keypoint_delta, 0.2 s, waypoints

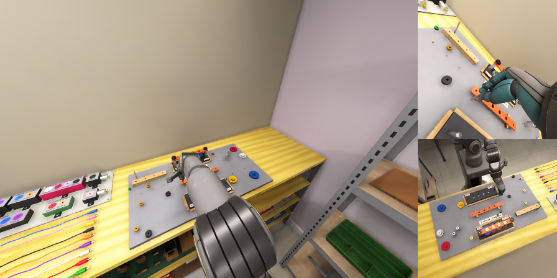R -125 517 446, 0 100 0, -44 0 90, 0, tips 12 35 105, 20 44 106, 6 43 105. Base. Camera 624, 0 55 83, 100 0 0

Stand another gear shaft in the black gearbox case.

R558501485501500498502500499t500503499i499498499m500500500 B500500500
